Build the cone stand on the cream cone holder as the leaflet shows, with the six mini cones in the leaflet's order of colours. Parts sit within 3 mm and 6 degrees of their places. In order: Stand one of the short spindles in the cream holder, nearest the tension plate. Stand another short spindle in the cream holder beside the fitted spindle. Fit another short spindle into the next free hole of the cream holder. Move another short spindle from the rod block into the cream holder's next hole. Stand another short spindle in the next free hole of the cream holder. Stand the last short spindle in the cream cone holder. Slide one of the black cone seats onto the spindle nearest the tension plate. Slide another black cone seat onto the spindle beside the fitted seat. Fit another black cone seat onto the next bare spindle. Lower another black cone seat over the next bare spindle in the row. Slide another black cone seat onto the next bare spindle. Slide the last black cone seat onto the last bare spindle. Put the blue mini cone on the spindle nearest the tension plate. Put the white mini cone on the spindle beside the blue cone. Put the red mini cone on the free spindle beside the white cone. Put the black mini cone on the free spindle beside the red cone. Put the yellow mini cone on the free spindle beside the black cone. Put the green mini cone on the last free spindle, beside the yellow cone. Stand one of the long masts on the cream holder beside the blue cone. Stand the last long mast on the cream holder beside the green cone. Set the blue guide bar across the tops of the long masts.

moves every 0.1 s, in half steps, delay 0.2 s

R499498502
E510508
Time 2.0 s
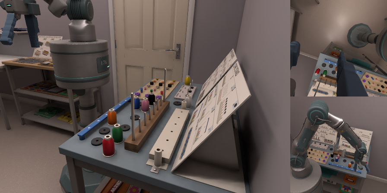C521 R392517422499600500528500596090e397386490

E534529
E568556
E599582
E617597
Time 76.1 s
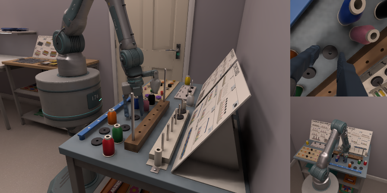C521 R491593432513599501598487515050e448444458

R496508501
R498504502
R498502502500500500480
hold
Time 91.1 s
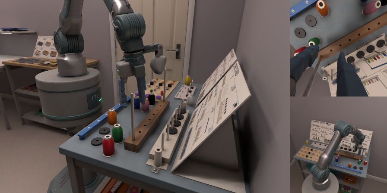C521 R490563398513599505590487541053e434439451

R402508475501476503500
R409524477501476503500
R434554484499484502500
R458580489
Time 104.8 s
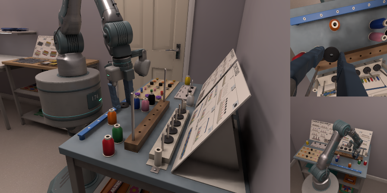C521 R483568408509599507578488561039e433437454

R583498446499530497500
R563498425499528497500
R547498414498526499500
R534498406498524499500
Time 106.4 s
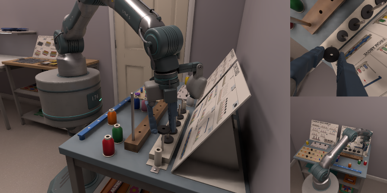C521 R516571367512599501598488514039e451467433

R497504504
R497508504
R497510504
R499516504
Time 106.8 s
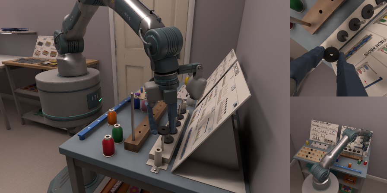C521 R515572368512599501598488514039e451468432

R500522502
R498530502
R498538502
R497542504
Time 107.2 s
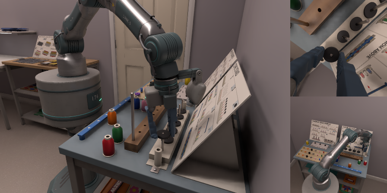C521 R516576368512599501598488514039e452470432

R497542504
R499532504
R499522504
R498510502
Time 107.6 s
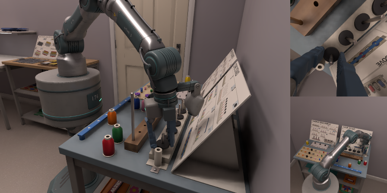C521 R515586368512599501598488514039e453474430

R498506502
hold
hold
R500500502500500500511
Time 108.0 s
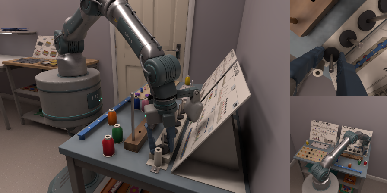C521 R516590368512599501598487514039e454476429

hold
hold
hold
R493500503
hold
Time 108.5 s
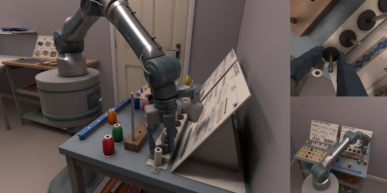C521 R516589368513599501598487514047e454477429

R495498503
R499486504
R502468502
R502436502
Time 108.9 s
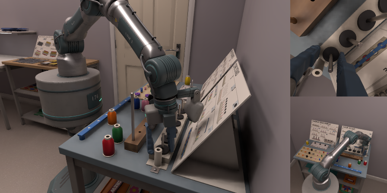C521 R516589368512599501598488515050e454477429

R499410504
R497396506
R494400515
R485430548500494502500
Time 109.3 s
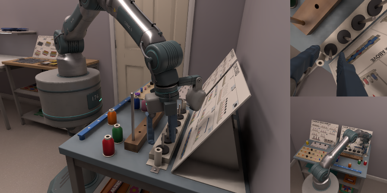C521 R516578368512599501598488514050e452470432

R476466583499488504500
R470488600499486504500
R468494604499486504500
R467496603499486504500
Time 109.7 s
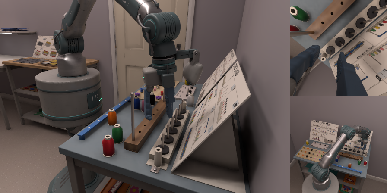C521 R513563377511599501598489519050e448457440

R468496606499486504500
R469498606501486504500
R469498603500486506500
R468498603500486506500
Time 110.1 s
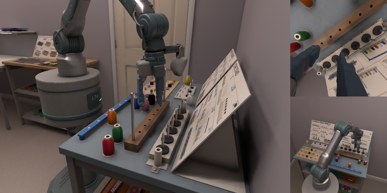C521 R507563400509600501595491529050e444444452

R469496604501486504500
R468496604499486504500
R469498604498486504500
R468498604500486504500
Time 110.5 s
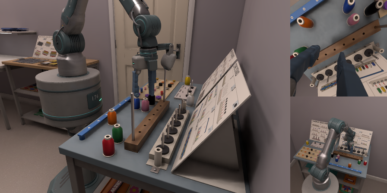C521 R500563422505600501592495539050e440435464

R468498602502486505500
R469498603500486504500
R471506598500486504500
R478536568501490503500
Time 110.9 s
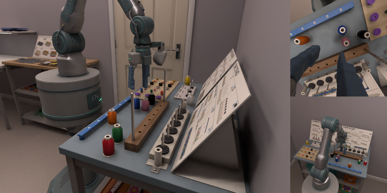C521 R494563444502600500587498549050e435429476

R488566538
R496566514
R498542503
R496518502
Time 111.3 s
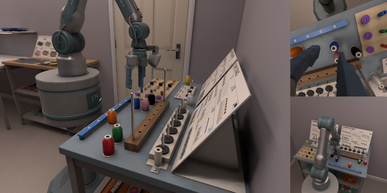C521 R489571460500600499584500555050e438429481

hold
hold
hold
R498498499
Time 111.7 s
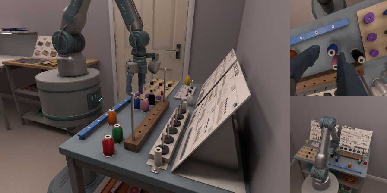C521 R489577460500600500584500555050e442432479

hold
R498498499
R498498499
hold
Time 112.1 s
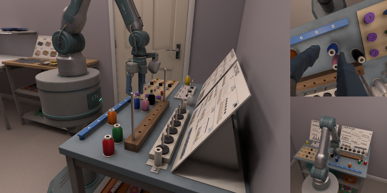C521 R489577460500600500584500555050e442432479

hold
R497506501
R497514501
R497524501
R497530501
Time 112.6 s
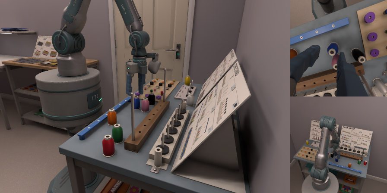C521 R489577460500600500584500555050e443432479

R499536502
R499538502
R497532501
R494522498
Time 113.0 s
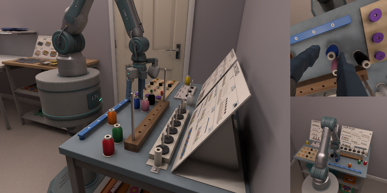C521 R489584460500600500584500555050e448436477

R493514500
R497508501
hold
R500500500
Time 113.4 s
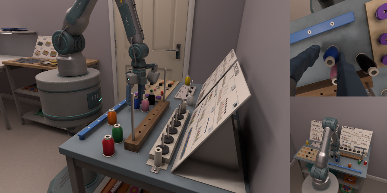C521 R489590459500600500584500555050e452439475

R497498501500500500475
R497498501
hold
hold
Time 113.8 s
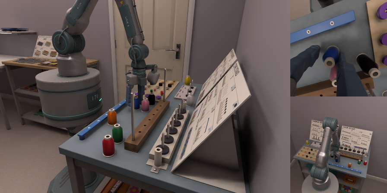C521 R489591459500600500584500555050e453440474

hold
hold
hold
hold
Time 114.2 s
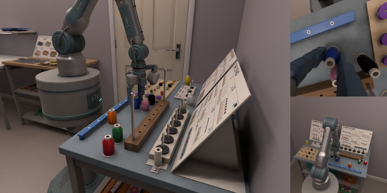C521 R489591459500600500584500555036e453440474

hold
hold
R499498502
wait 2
R499480502
R499458502
R498428503
R499406502
R500392500
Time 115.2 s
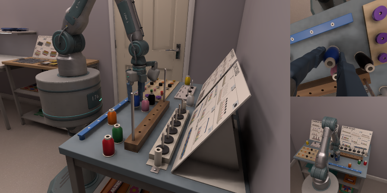C521 R489585460500600500584500555036e450437476

R508394495
R541426484500508500500
R577462469500518500500
R600488461501524503500
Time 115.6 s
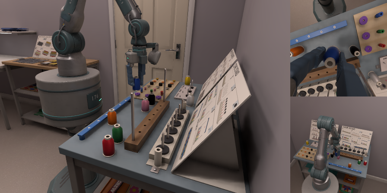C521 R490563459501600499584499554036e434427482

R601496458500524500500
R600498461499524497500
R599498461499524497500
R601498460499524497500
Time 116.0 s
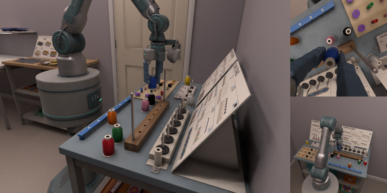C521 R512560450499600500592501539036e444433478

R601500458499524497500
R594506463499522498500
R582512468499520498500
R551522481
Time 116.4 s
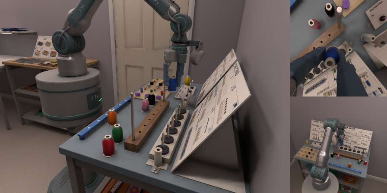C521 R534561441499600500598501521036e457444473

R519530493500504498500
R500520500
hold
hold
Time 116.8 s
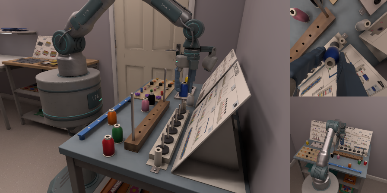C521 R543566437500600500599500514036e466454469

hold
R500502500498500500500
R500506500
R498510502
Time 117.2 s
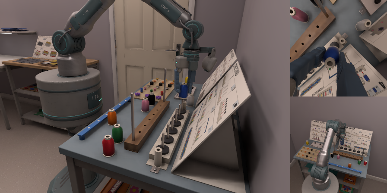C521 R543566437500600500599500514036e466454469

R498514502
R498520502
R498526502
R498538502
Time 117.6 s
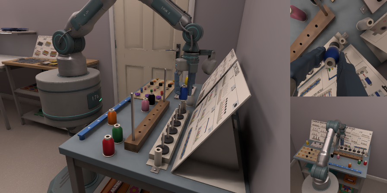C521 R543570437500600499599500514036e467456469

R498548500
R500542500
R500528502
R498516502
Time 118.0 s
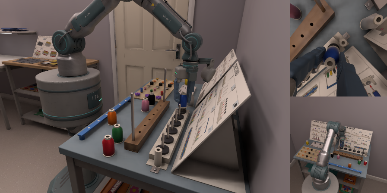C521 R543579437500600499599500514036e470460468

R498510502
hold
hold
hold
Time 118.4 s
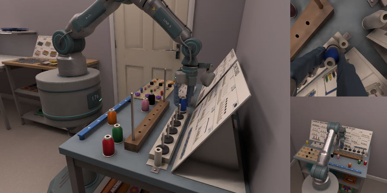C521 R543583437500600499599500514036e472462467

R498500502500500500510
hold
hold
hold
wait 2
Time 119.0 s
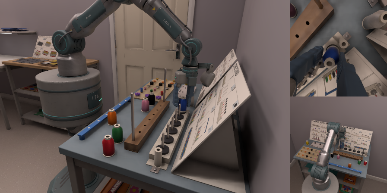C521 R543583437500600499599500514046e472463467

R498492500
R500478500
R502458502
R501430504
R506418515500496500503
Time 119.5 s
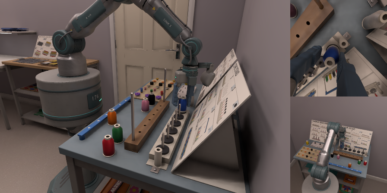C521 R544581437500600499599500514046e471462467

R519440549500486500500
R534474582500478500500
R543494598500474500500
R540504594500474500500
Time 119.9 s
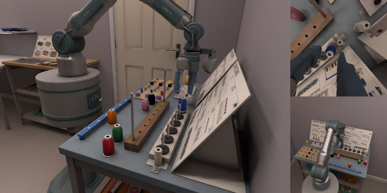C521 R546567442501600499598500519049e468455471

R532524578500478500500
R521540556502484501500
R511544528
R501532507
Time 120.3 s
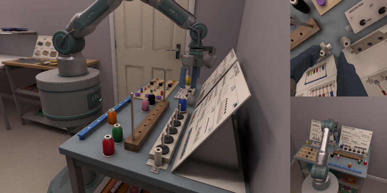C521 R555569461500600499593500536049e473458481

R496516500501500498500
R496502498
hold
hold
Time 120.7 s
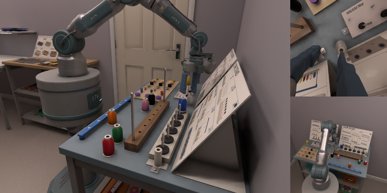C521 R556577465500600499592500540049e476463482

hold
R505498513500496500500
R513496525500490500500
R517496531500488500500
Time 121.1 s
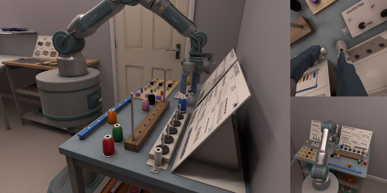C521 R556577465500600499592500540049e476462482

R516498527500490500500
R509498518500494500500
hold
hold
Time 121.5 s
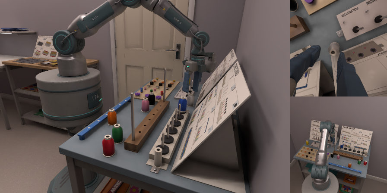C521 R560577471500600499588501547049e478465485

R496496498501500498500
hold
hold
hold
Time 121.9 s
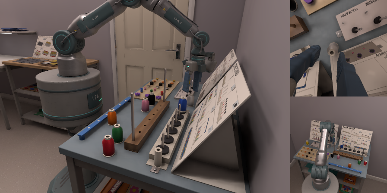C521 R560577471500600500588500547049e478465485

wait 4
R496504498
R496512498
R496522498
R498530499
R498538499
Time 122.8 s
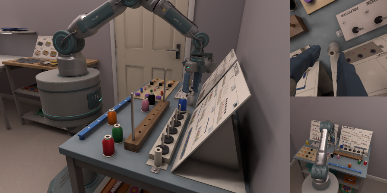C521 R560578471500600500588500547049e479465485

R497540501
R496532500
R494522499
R495512497
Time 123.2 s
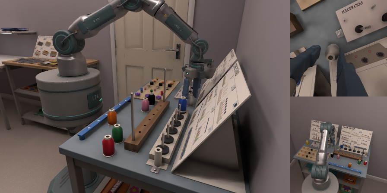C521 R560586471500600500588500547049e481470484

R496508498
hold
R497500501
R497498501500500500476
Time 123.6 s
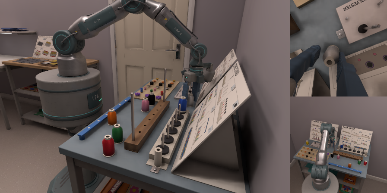C521 R560590470500600500588500547049e482471484

hold
hold
hold
hold
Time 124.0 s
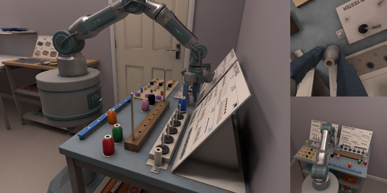C521 R560591471500600500588500547038e482472484

hold
R498482499
R498464499
R496436495
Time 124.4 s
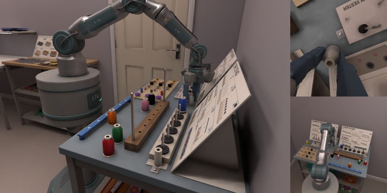C521 R560590471500600500588500547037e482472484

R490414488
R484406471
R477414454500502500500
R468434433500514500500
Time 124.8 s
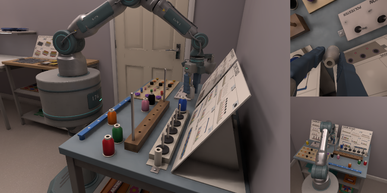C521 R559576469501600499588500547037e478465484

R459456420499524502500
R454478411499526502500
R456490408500522500500
R455496407500520500500
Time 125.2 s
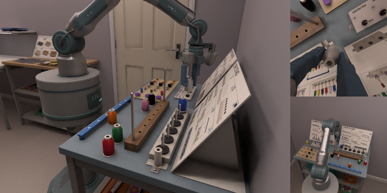C521 R551564453501600499593500536037e471456478

R456496408500520500500
R456498413499520502500
R461500421498518501500
R474510448498512500500
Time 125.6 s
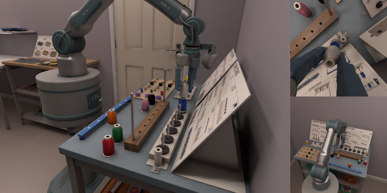C521 R542563433501600500598499521037e465454469

R486516475
R493512493
hold
hold
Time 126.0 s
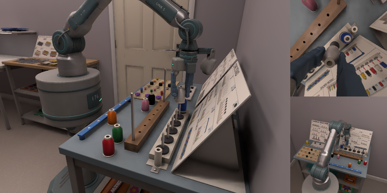C521 R537566423500600500599500514037e463455462

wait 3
R499498504
hold
R499498504
hold
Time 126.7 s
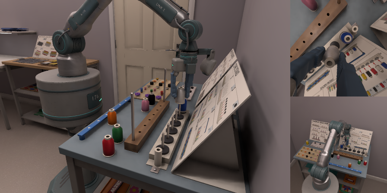C521 R537566423500600500599500514037e463455462

hold
R498500502
R500504502
R500508502498500502500
R498512502
